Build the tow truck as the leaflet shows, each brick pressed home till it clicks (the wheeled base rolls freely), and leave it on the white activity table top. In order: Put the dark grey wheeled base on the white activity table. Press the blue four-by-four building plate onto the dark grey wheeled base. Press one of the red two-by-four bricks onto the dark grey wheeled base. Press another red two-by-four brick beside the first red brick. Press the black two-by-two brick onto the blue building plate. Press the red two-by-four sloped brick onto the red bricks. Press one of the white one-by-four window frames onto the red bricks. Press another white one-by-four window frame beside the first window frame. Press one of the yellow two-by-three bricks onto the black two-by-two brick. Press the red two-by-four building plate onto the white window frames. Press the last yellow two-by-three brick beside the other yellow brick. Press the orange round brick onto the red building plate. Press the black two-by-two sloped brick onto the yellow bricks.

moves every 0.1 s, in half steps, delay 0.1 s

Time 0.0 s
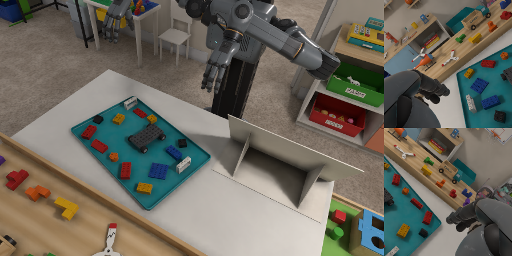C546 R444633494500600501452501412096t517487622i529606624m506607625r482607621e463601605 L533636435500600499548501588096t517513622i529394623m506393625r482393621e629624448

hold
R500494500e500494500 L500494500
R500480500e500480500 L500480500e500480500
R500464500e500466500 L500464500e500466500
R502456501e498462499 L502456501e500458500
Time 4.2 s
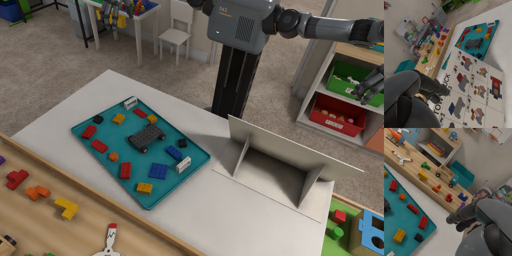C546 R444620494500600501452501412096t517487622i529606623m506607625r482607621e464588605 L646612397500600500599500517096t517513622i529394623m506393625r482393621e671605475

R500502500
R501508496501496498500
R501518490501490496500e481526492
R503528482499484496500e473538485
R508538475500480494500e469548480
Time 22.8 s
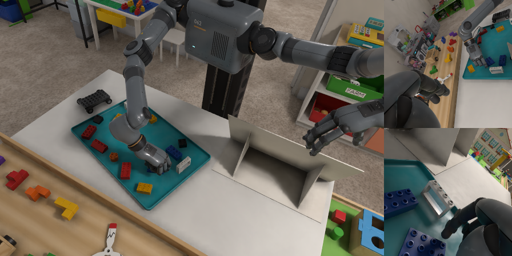C546 R487706387502600500594498467028t517515624i526575625m506544575r487540567e461645479 L594612347500600500600500503096t517513622i529394623m506393625r482393621e631605421

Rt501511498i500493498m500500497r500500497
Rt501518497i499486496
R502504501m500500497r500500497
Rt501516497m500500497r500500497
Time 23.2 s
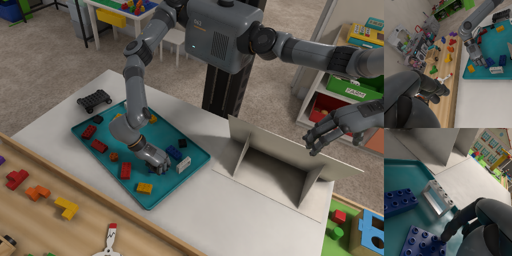C546 R487706387502600500594498467023t517519623i526571624m506544572r487540564e461645479 L594612347500600500600500503096t517513622i529394623m506393625r482393621e631605421

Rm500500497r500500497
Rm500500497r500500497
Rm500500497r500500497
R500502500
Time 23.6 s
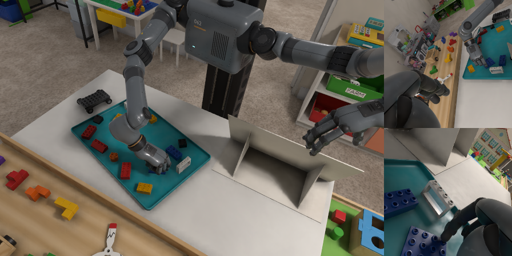C546 R487706387502600500594498467022t516519623i526571624m506544569r487540561e461645479 L594612347500600500600500503096t517513622i529394623m506393625r482393621e631605421

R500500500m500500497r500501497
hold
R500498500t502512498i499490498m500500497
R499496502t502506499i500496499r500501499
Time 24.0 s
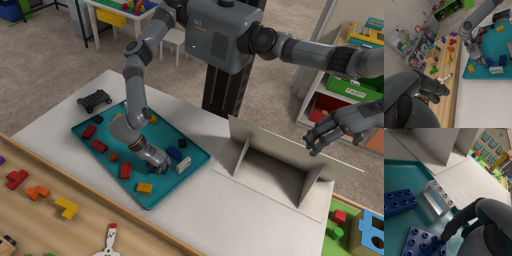C546 R487706387502600500594498467022t515519623i526572624m506544566r487541558e461645479 L594612347500600500600500503096t517513622i529394623m506393625r482393621e631605421

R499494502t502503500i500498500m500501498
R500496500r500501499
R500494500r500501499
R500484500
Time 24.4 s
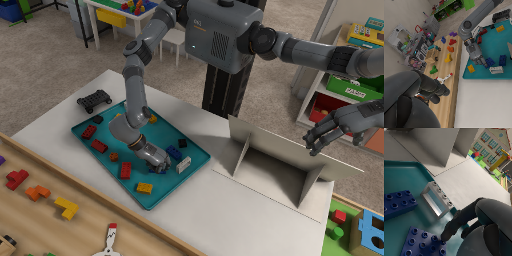C546 R487706387502600500594498467022t516520623i526572625m506545563r487542557e460645479 L594612347500600500600500503096t517513622i529394623m506393625r482393621e631605421

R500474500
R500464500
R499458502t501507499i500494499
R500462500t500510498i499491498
